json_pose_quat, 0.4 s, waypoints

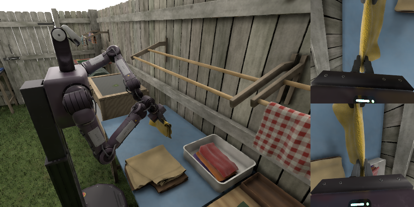R 546 -135 226, 56 6 -83, 82 9 56, 10. L 533 6 226, 56 6 -83, -82 -9 -56, 10. Base. Camera 94 -938 811, 39 81 -44, 90 -44 -1
{"right": {"position": [0.546, -0.135, 0.226], "rotation": [0.197, 0.640, 0.711, 0.217], "gripper": 0.010}, "left": {"position": [0.533, 0.006, 0.226], "rotation": [0.218, -0.711, 0.639, -0.195], "gripper": 0.010}, "base": [0.000, 0.000, 0.000]}

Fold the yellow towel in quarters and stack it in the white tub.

{"right": {"position": [0.546, -0.136, 0.226], "rotation": [0.197, 0.641, 0.710, 0.218], "gripper": 0.007}, "left": {"position": [0.533, 0.004, 0.226], "rotation": [0.219, -0.710, 0.640, -0.194], "gripper": 0.008}, "base": [0.029, -0.110, -0.020]}
